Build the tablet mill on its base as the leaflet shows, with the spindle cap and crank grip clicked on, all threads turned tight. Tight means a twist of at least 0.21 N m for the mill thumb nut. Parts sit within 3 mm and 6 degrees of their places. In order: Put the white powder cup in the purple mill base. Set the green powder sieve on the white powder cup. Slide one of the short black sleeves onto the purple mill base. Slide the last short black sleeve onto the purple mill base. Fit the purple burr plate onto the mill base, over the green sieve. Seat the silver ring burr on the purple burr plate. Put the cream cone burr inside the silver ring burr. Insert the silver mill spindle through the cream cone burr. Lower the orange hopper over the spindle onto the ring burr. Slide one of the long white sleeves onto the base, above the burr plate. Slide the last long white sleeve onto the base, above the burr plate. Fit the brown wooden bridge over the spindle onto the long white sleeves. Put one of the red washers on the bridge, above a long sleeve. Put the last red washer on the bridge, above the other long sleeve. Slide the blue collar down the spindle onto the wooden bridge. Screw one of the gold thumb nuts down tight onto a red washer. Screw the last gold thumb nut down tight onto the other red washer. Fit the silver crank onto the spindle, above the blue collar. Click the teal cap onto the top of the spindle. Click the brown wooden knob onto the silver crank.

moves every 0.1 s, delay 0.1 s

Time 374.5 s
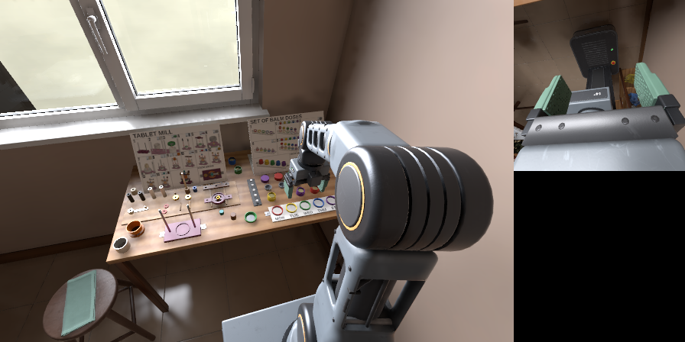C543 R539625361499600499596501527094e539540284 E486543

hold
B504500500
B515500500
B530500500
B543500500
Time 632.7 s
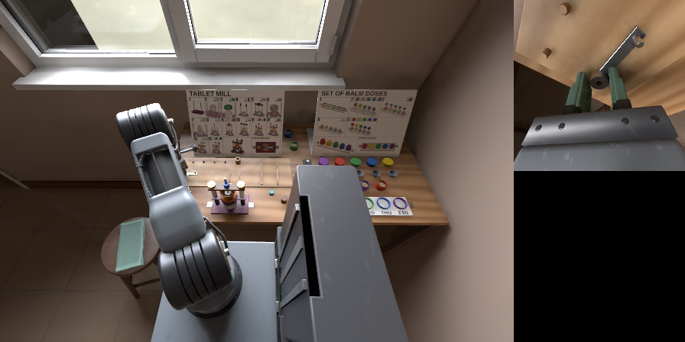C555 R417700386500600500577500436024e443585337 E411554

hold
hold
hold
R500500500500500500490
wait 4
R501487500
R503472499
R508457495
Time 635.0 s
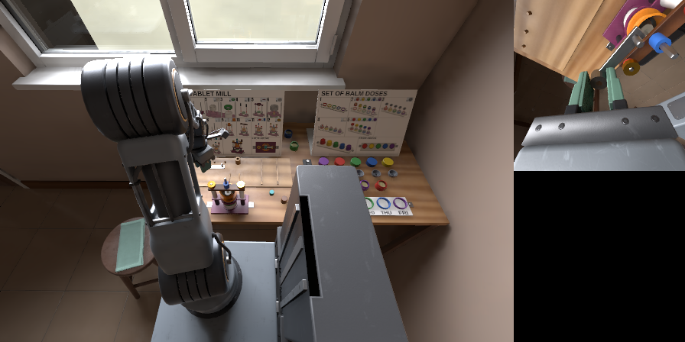C555 R459653361499600500574500433023e471542304 E411554

R539485475
R528498482
R516508490
R507508497
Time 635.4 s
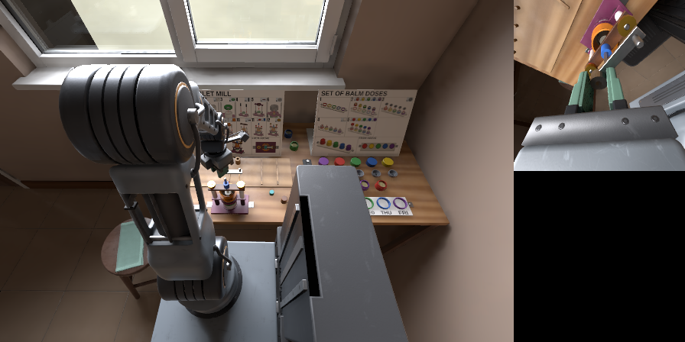C555 R474647352500600501573501432023e476537292 E411554

hold
hold
R500500500
hold
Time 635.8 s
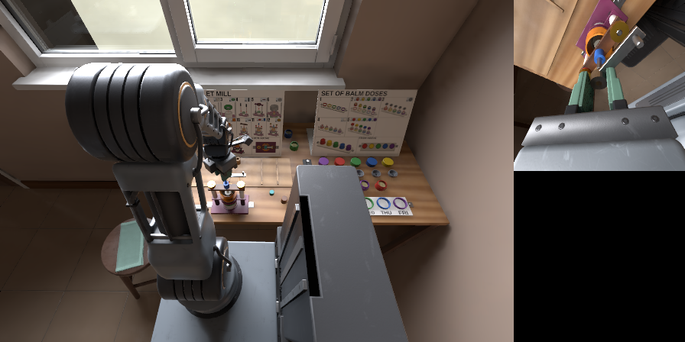C555 R476649351500600500573500432023e477537293 E411554

R500502500
R500504500
R500505500
R500505500
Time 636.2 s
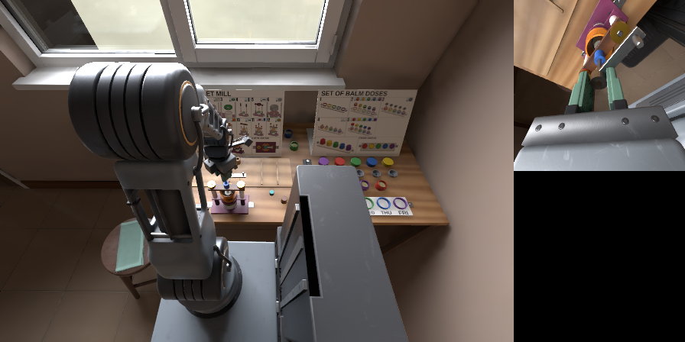C555 R476650351500600500573500432023e477538293 E411554

R500505500
R500505500
R500505500
R500505500
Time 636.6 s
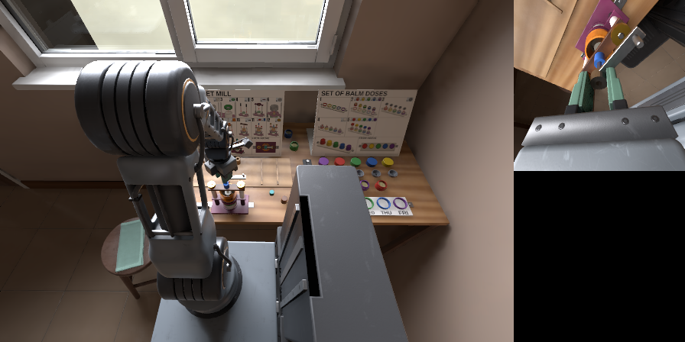C555 R476652351500600500573500432023e477538295 E411554

R500505499
R500505499
R500505500500501500500
R500505500
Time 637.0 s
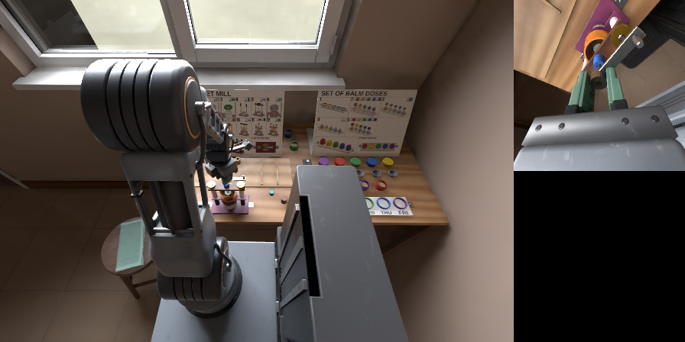C555 R476655351500600500573500431023e477539297 E411554

R500505500
R500505499
R500505500
R500505500
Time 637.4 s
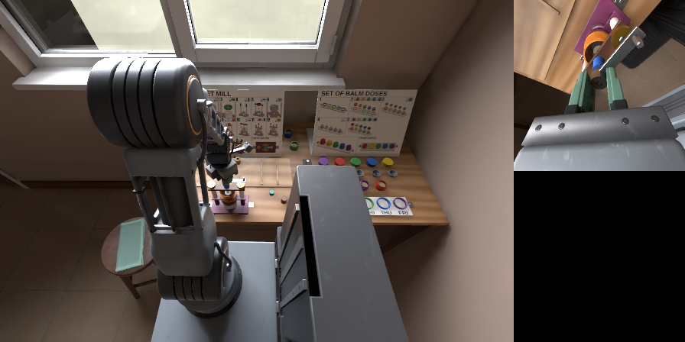C555 R476657351500600500572500431023e477539299 E411554

R500505500
R499505500
R499505500
R500504500
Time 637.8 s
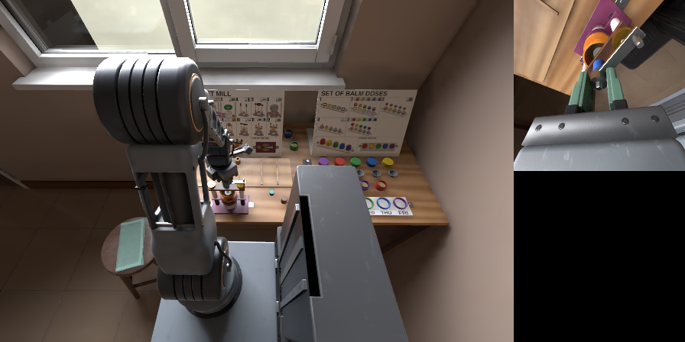C555 R476659351500600500572500431023e477540301 E411554

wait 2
R500500500
hold
R500500500500500500510
hold
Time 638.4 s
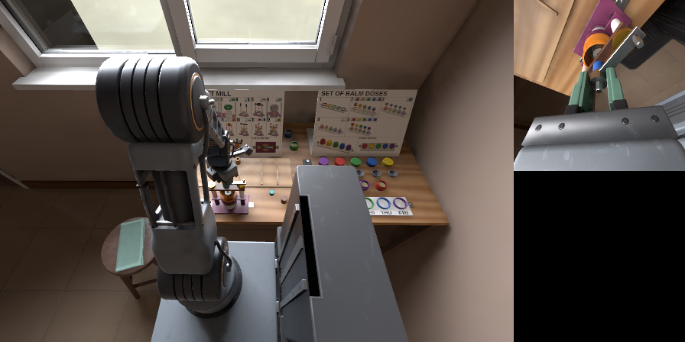C555 R476660351500600500572500431023e477541302 E411554

hold
hold
hold
hold
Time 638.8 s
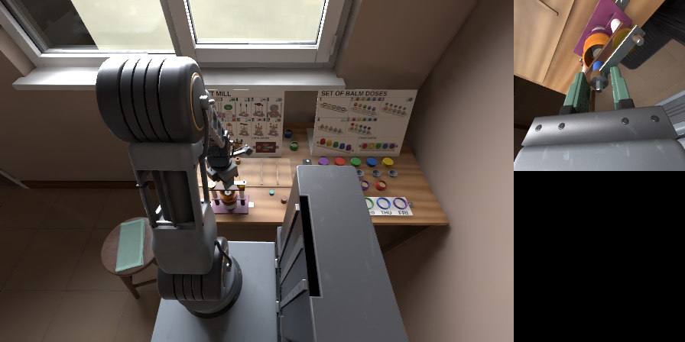C555 R476660351500600500572500431033e477541302 E411554

R500499500500500500503
R500490500
R501479500
R507473502500497500500
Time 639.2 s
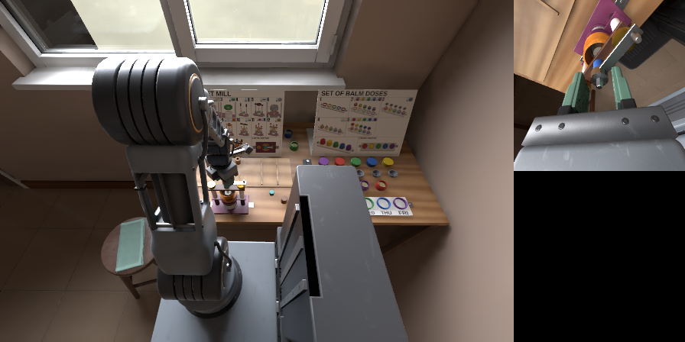C555 R476659351500600500572500431036e477540301 E411554

R515475505500492500500
R528487509500486500500
R539501512499481500500
R544514514499479500500
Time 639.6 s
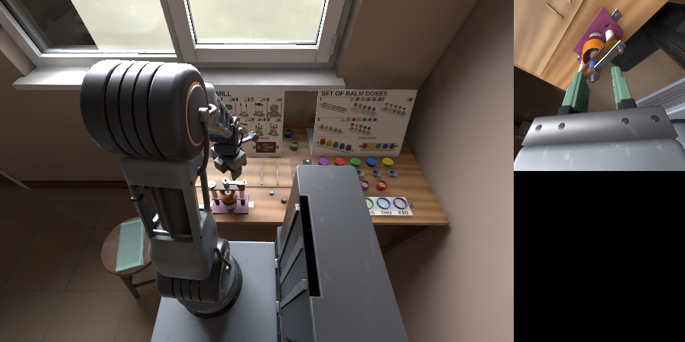C555 R485649354500600500582501443036e479538295 E411554

R544520515500479500500
R543524514500479500500
R543526513500479499500
R540531512500481499500
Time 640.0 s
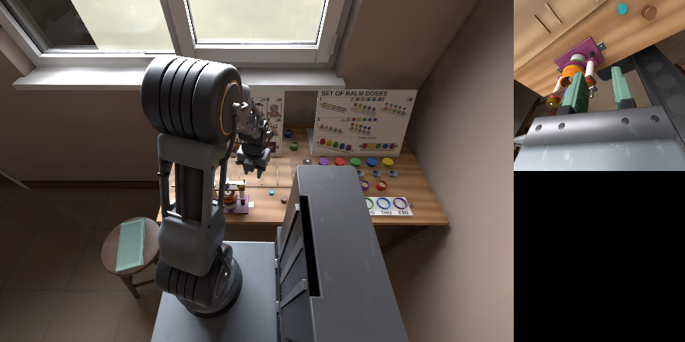C555 R503658360499600499595501470036e487543306 E411554

R535536511500483499500
R527542509500486499500
R520547507501490500500
R512549504501494500500
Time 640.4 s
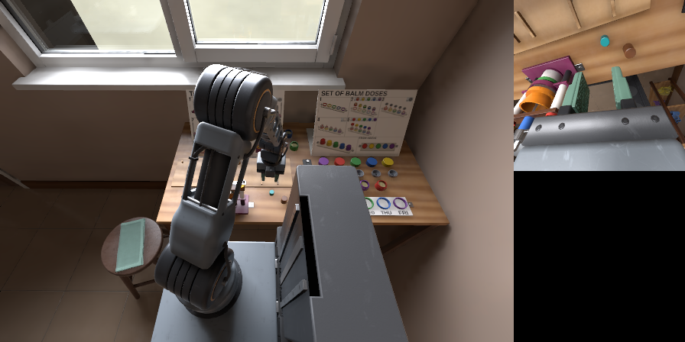C555 R515671365499600499600501491036e497553319 E411554

R506548502
R502538500500499499500
R500526500
R499513500
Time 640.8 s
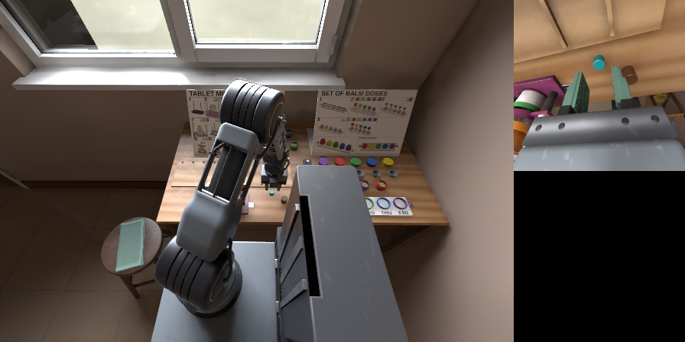C555 R519692366499600499600501497036e503566329 E411554

hold
hold
hold
R500510500
R500520500
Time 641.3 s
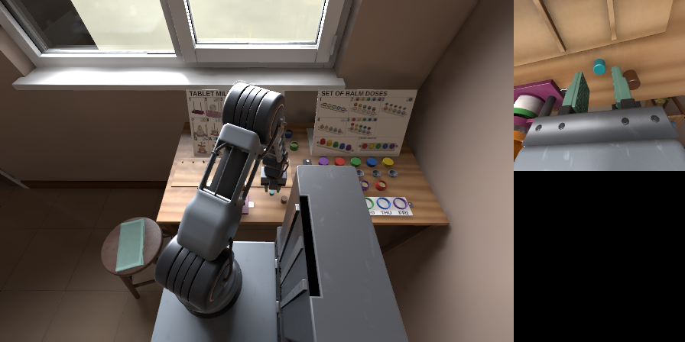C555 R519694366500600500600500497036e504568331 E411554

R500523500
R500519500
R500511500
hold
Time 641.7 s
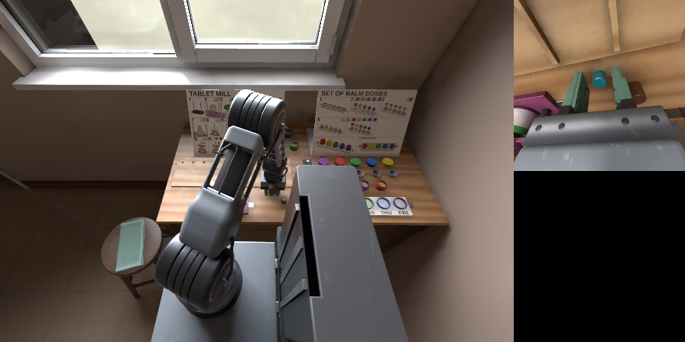C555 R519701366500600499600500497036e505575334 E411554

hold
R500500499500500500477
hold
hold
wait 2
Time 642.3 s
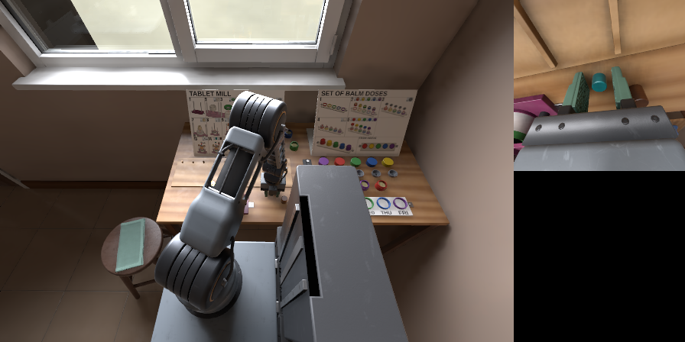C555 R519703366500600500600500497031e506575335 E411554

hold
hold
hold
hold
R500500500500500500490
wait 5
R500488500
R500475500
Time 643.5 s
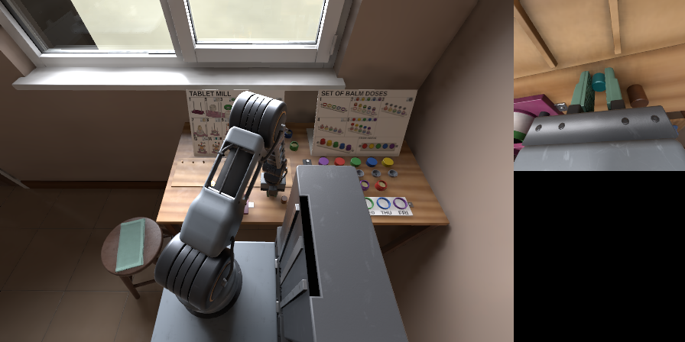C555 R519703366500600500600500497019e506575335 E411554

R500461500
R499454500
R498449500
R495449499
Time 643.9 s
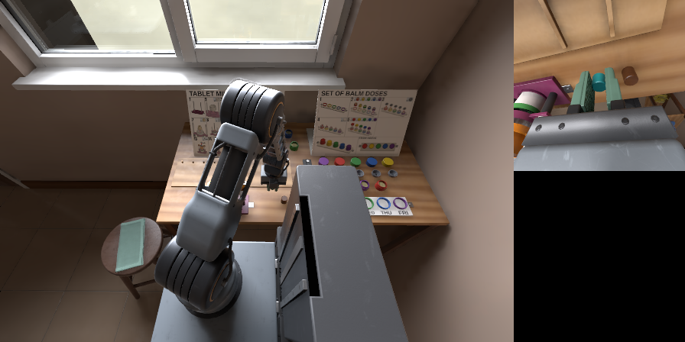C555 R519688366500600500600500497019e503564328 E411554

R489450497
R482453494
R473458491500499500500
R466463490
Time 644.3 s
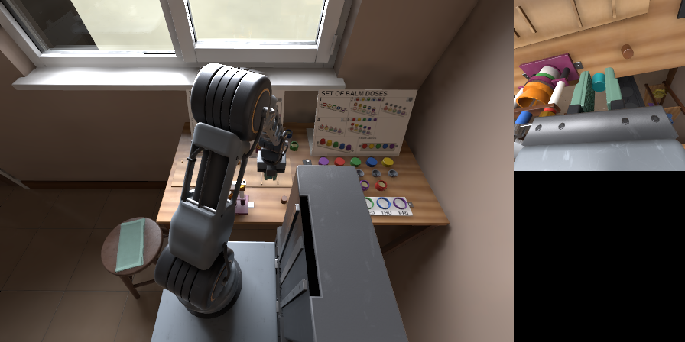C555 R514667364500600500600500497019e495550316 E411554

R460469488499498501500
R457475487
R455478486
R454480486500499500500
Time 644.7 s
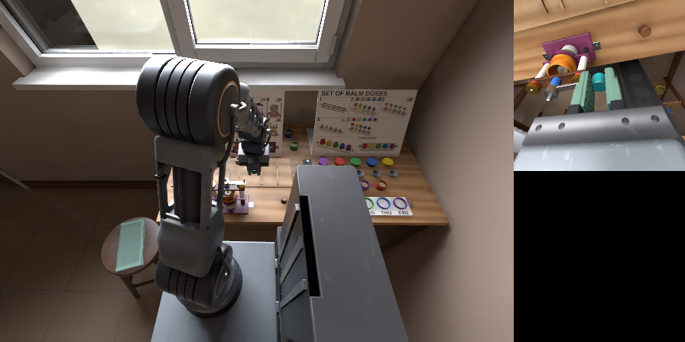C555 R501654360500600500600500499019e485541303 E411554

R455486486500498500500
R459493488
R471503492
R484510495
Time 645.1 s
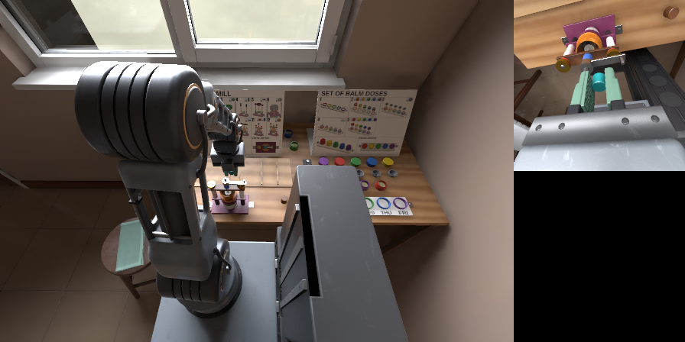C555 R483647353500600500600500501019e478537293 E411554

R494509498
hold
hold
hold
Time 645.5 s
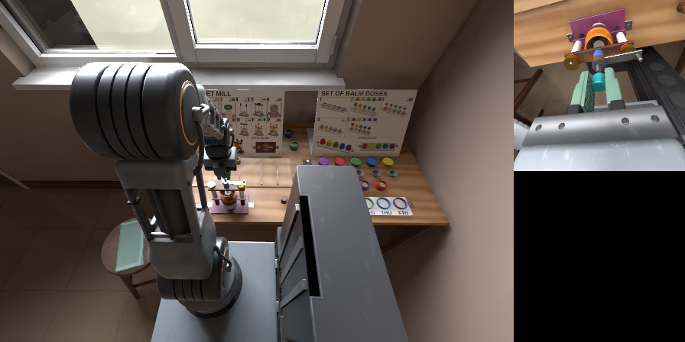C555 R477650351500600499600500501019e477538294 E411554

hold
R500502501
R500504501
R500505501
R499505500
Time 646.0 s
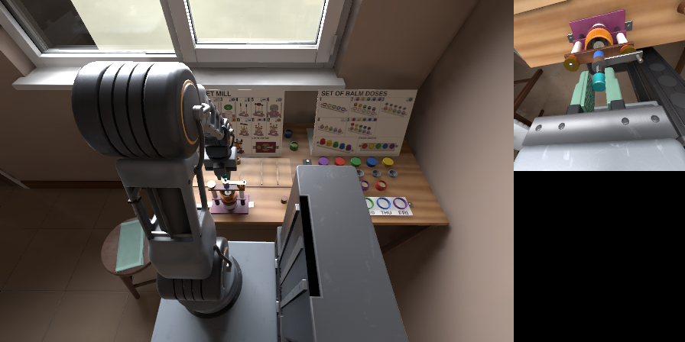C555 R477651351500600499600500501019e477538295 E411554

R499505499
R500505500
R500505500
R500506500
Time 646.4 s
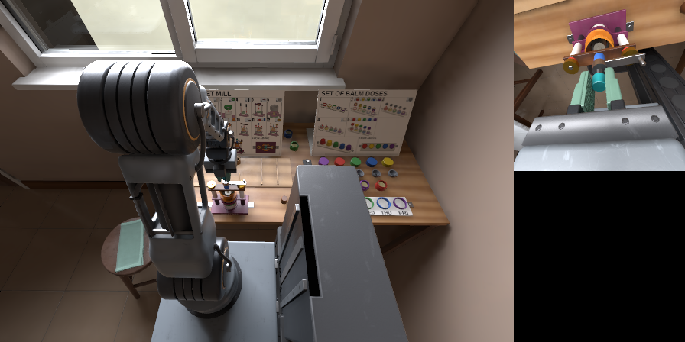C555 R476653351500600499600500501019e477538296 E411554

R500506500
R500505500
R500504500
R500505500
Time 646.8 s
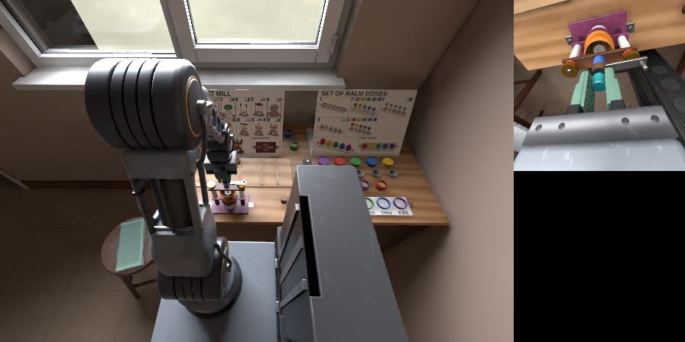C555 R476655351500600499600500501019e477539298 E411554

R500506500499499500500
R500505500
R500500500500500500500
hold
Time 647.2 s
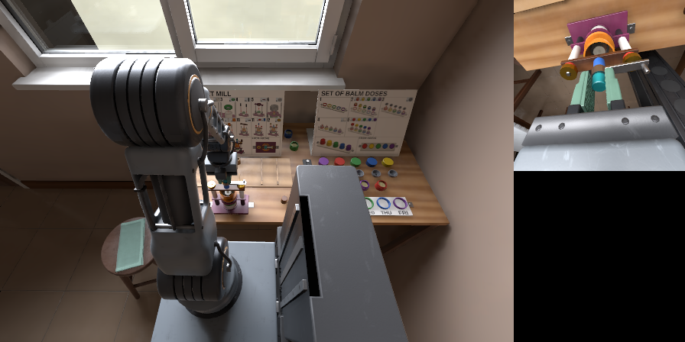C555 R476657351500600499600500502019e477540300 E411554

hold
hold
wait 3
R500501499
R500503499
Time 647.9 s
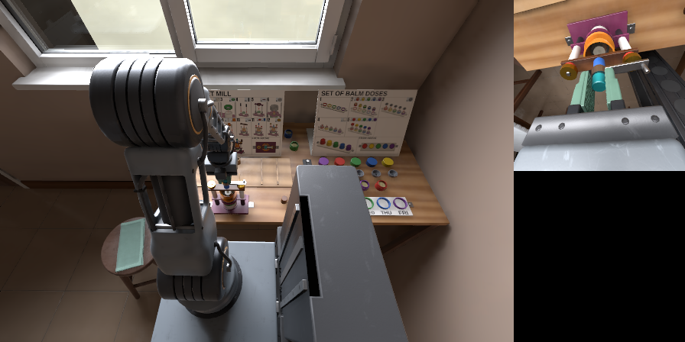C555 R476657351500600499600500501019e477540300 E411554

R500504499
R500505499
R500507499
R500507499
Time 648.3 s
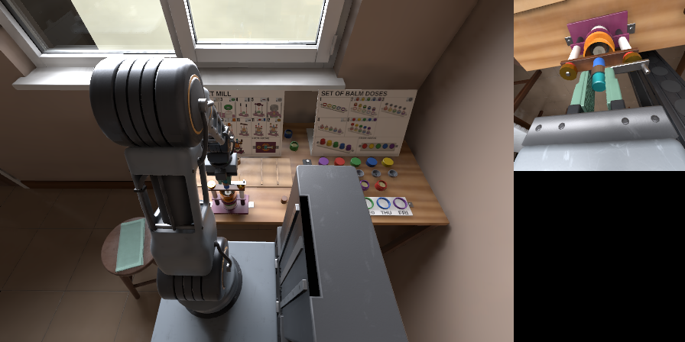C555 R476657351500600499600500501019e477540300 E411554

R500509499
R500510499
R500510499
R500510499
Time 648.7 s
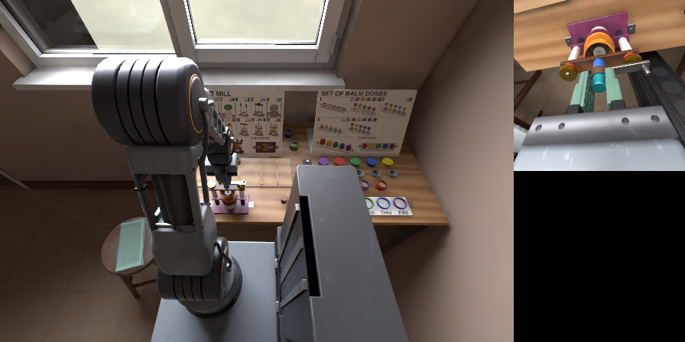C555 R476658351500600500600500501020e477540301 E411554

R500510499
R500500500
hold
hold
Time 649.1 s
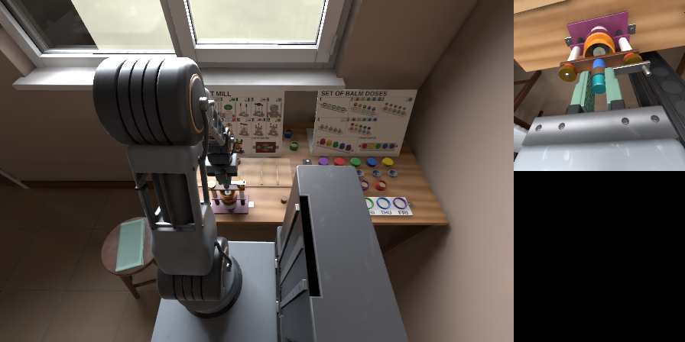C555 R476658351500600499600500501019e477540301 E411554

hold
hold
hold
R500500499500500500510
hold
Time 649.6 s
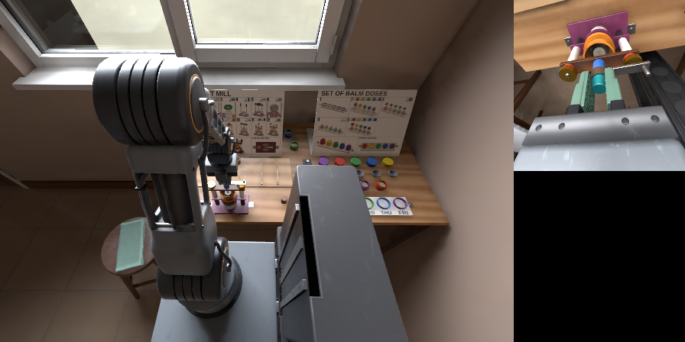C555 R477658351500600499600500501019e477540301 E411554

hold
hold
hold
hold
R500495500500500500512
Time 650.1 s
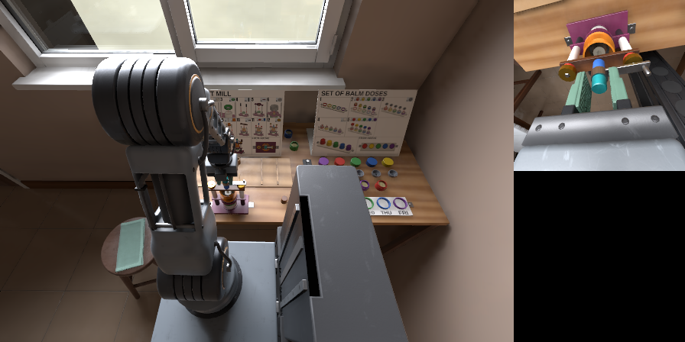C555 R477658351500600499600500501029e477540301 E411554

R500485500
R507478500
R520480501
R534488503
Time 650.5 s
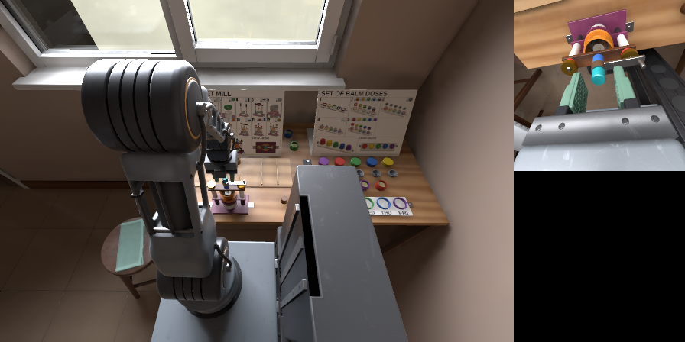C555 R478652351500600499600500501041e478538296 E411554

R546498504
R552506503
R555511503
R555513503
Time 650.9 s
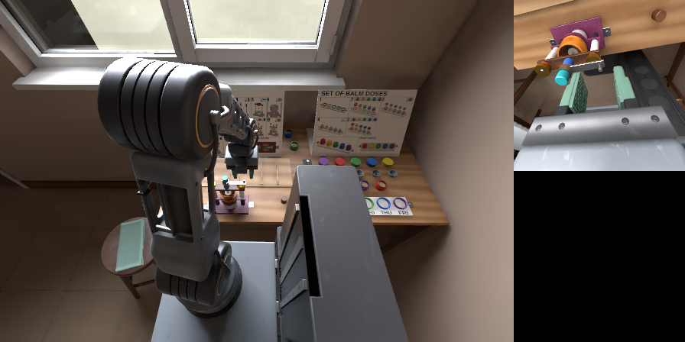C555 R492650353499600499600501501041e483539297 E411554

R554515504
R551519504
R547527503
R540536502
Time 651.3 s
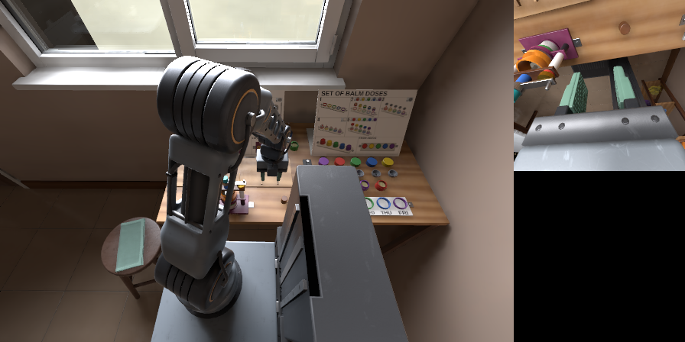C555 R515655355499600499600501501041e493544305 E411554

R530545502
R518551502
R508554501
R502549500
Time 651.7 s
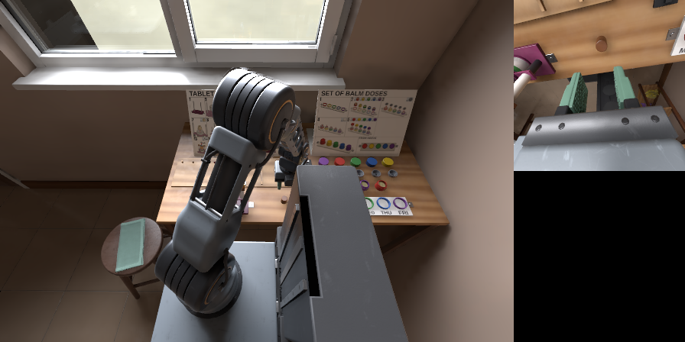C555 R531674356499600499600501501041e506555316 E411554

R500538499
R499524500501500500500
R499511500
hold
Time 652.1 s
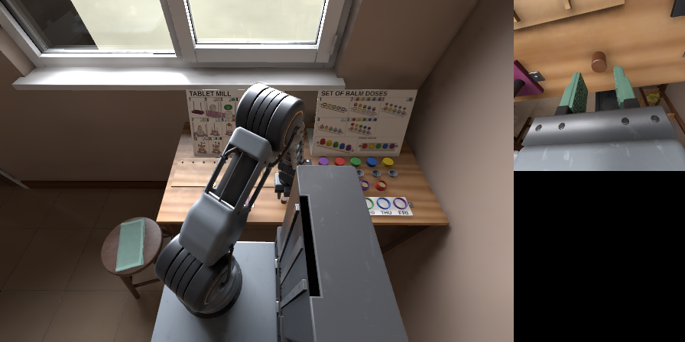C555 R532690356499600499600501501041e511565324 E411554

hold
R500511500
R500522500
R500525500
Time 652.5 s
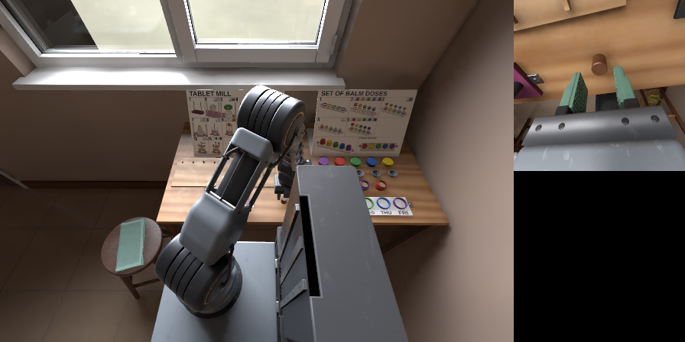C555 R532693357499600500600501501041e512567325 E411554

R500521500
R500513500
hold
hold
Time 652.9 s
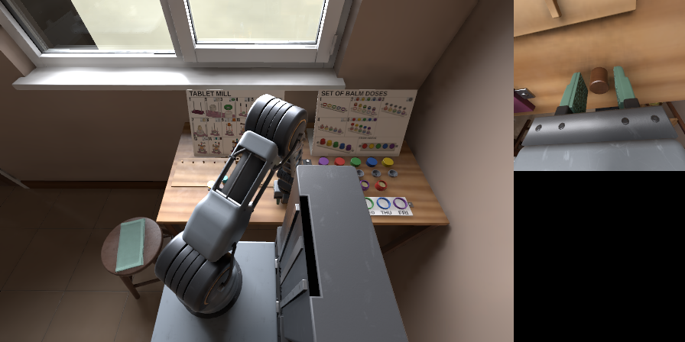C555 R532702356499600500600501501041e514574329 E411554

R499499500500500500476
hold
R500500500
hold
hold
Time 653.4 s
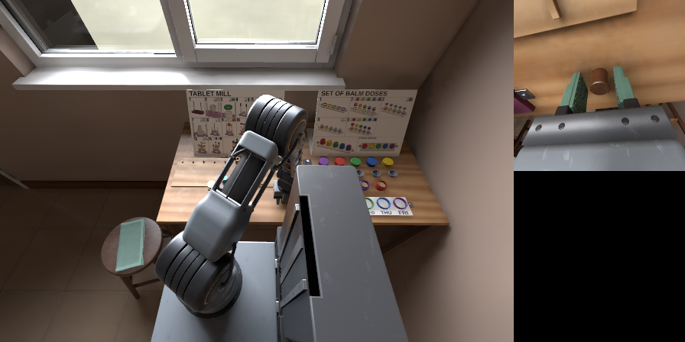C555 R531702357499600500600501501036e514574329 E411554

hold
hold
hold
hold
R500500500500500500490
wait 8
R499489500
R499476500
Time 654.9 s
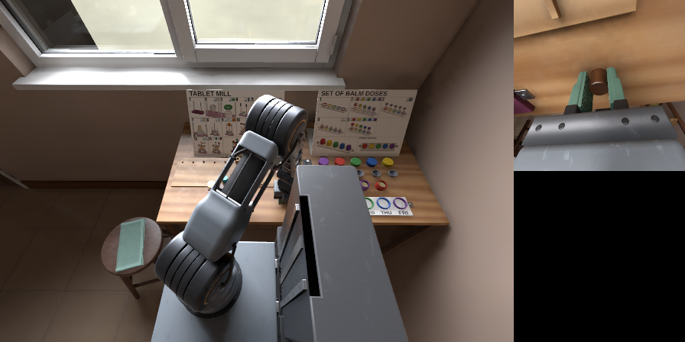C555 R531702357499600500600501501024e514574329 E411554

R495463499
R490456499
R484453498
R478454498
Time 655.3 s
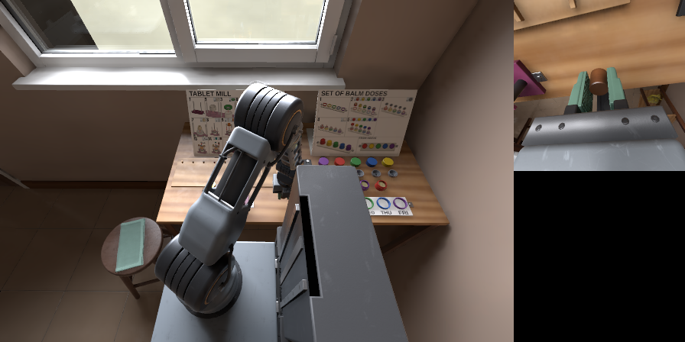C555 R529688356499600500600501501024e509563323 E411554

R472457497500500501500
R468460497500500502500
R465463496
R464464496499500502500
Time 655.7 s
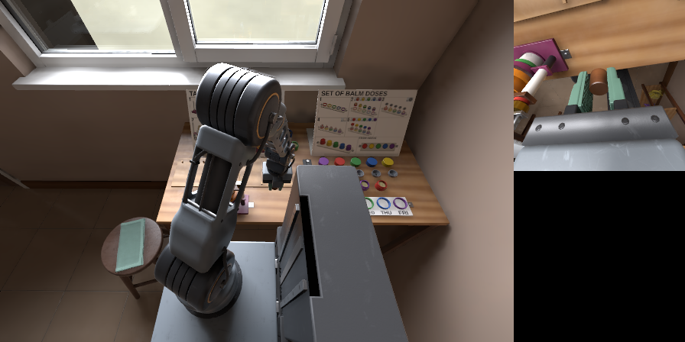C555 R518669355498600500600502501024e498549312 E411554

R462465496
R462467496
R464473496500500502500
R468481497
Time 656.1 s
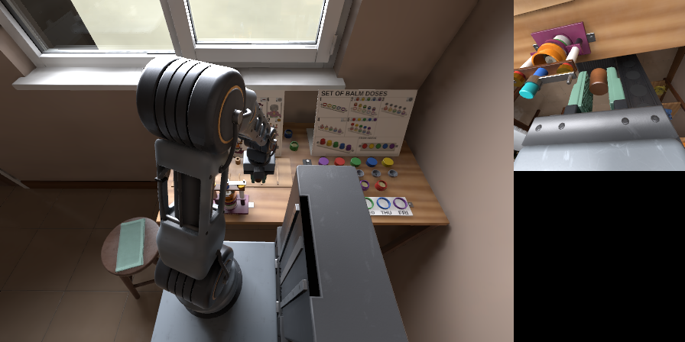C555 R503654352497600500600503501024e487540300 E411554

R478495498
R488506499
R496507500
hold
